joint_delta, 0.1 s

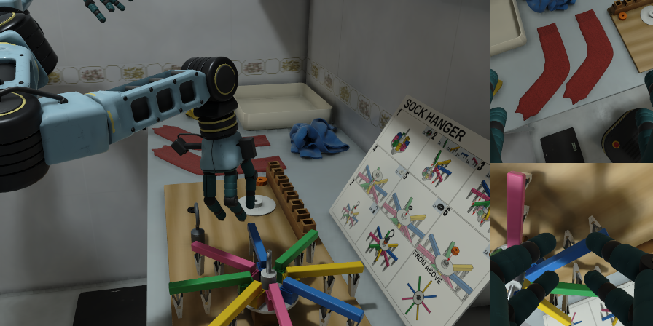R joints 114 114 -115 128 -108 88 162, 324 -464 942, 13 -12 -99, 82 57 4, 22, tips 19 -19 131, 19 19 131, -19 19 131, -19 -19 131. L joints 63 69 -17 138 -82 91 -69, 386 182 1204, 55 -41 -73, -67 -73 -9, 112, tips 19 66 131, 19 -66 131, -19 -66 131, -19 66 131. Torso joints 705. Base. Camera -55 -1053 1339, 51 75 -41, 83 -56 0

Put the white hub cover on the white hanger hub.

R496371456531454415490501t500501500i500500500m500500500r500500500 L500500500500500500500500 B500500500
